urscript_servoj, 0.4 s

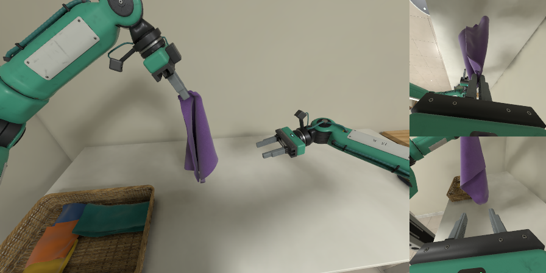R joints 78 73 -82 104 -26 60 -82, 535 -259 282, 0 94 -34, 100 1 1, 48. L joints 103 27 -64 94 110 -91 -14, 548 12 498, 7 -49 -87, 100 2 7, 5. Torso joints 638. Base. Head -5 36. Camera 143 -9 645, 80 -7 -59, -9 -100 0
servoj([1.3618, 1.2724, -1.4294, 1.8158, -0.4540, 1.0506, -1.4268]) # right
rq_move(143) # right
servoj([1.7987, 0.4695, -1.1151, 1.6420, 1.9116, -1.5842, -0.2524]) # left
rq_move(243) # left
set_torso([0.638])
set_base([0.000, 0.000, 0.0000])
set_head([-0.0875, 0.6286])

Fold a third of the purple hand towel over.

servoj([1.7984, 0.4692, -1.1147, 1.6404, 1.9140, -1.5851, -0.2523]) # left
rq_move(255) # left
set_head([-0.0858, 0.6295])
